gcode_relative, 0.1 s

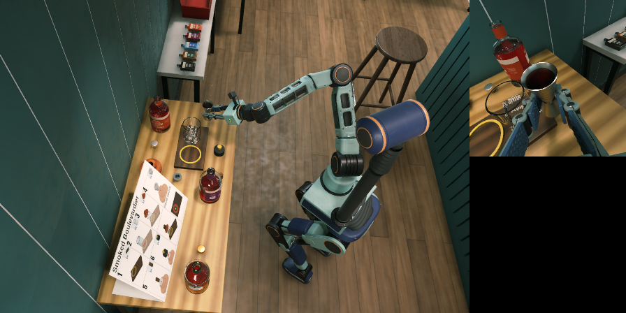R 636 188 979, 82 18 -54, 24 -97 4, 26. Base. Camera -99 1011 2330, 31 -45 -84, -75 -65 7

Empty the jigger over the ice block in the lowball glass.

G91 G1 X8.3 Y1.5 Z8.6 A-0.9 B-0.3 C0.3 S0.2
